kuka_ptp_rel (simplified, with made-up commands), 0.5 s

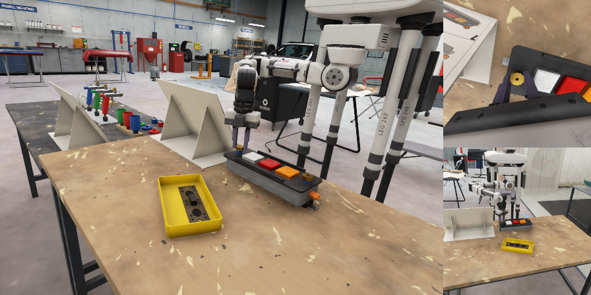R joints 82 91 -93 127 -91 87 -164, 603 -124 96, 0 0 -100, -49 87 0, 28. Torso joints 675. Base. Camera 1222 463 407, -63 -69 -36, -75 65 6

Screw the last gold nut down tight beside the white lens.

PTP_REL {A1 0.05, A2 -0.72, A3 0.21, A4 0.03, A5 -0.55, A6 0.65, A7 49.02}
GRIP(21.5)
SET_torso({t1 0.8})
